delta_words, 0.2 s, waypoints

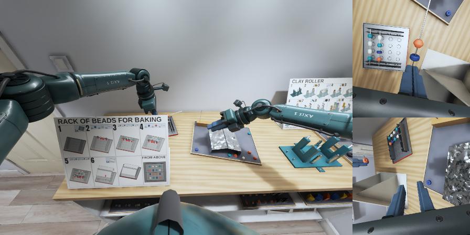R 164 417 409, -71 67 21, 70 68 21, 24. L -96 401 464, 20 98 3, 13 0 -99, 1. Base. Camera 571, 0 65 76, 100 0 0

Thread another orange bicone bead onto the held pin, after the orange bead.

R right 45 down 13 near 15 tipaway 4 ccw 4 tipright 8 L right 0 tipaway 0 close 1 B500500500
